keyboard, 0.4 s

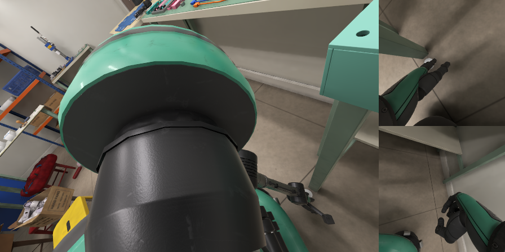R 179 529 -246, -32 94 -6, 94 31 -16, 5, tips 18 32 106, 18 61 108, 7 44 74, -10 40 66, -21 39 60. L 32 922 71, -48 79 -37, -64 -61 -47, 49, tips 69 -88 86, 35 -146 93, 5 -158 96, -23 -148 94, -49 -123 83. Base. Head 80 49. Camera 981, -41 71 58, 86 50 0

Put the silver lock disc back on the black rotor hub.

L> d6 r1 w3 x2
